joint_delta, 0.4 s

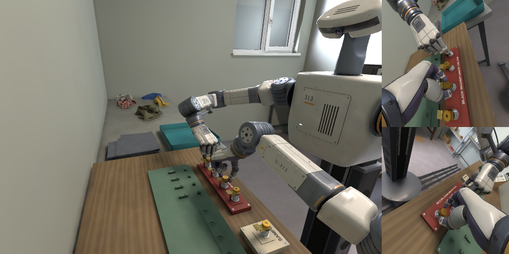R joints 62 60 -64 108 111 -80 -67, 429 -203 60, 0 1 -100, -35 94 0, 14, tips 14 27 125, 15 67 125, 6 43 71, -10 40 62, -21 39 57. L joints 65 24 -72 115 62 -69 16, 430 -62 61, 0 0 -100, -35 94 0, 13, tips 16 -28 124, 15 -67 125, 6 -44 69, -10 -41 61, -21 -39 56. Torso joints 658. Base. Camera 740 439 457, -32 -88 -35, -94 34 0

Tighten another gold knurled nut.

R502495500496500492493495t500506500i500495500m500500503r500500504l500500502 L499500501502493497513497t499498500i500504500m500500505r500500504l500500504
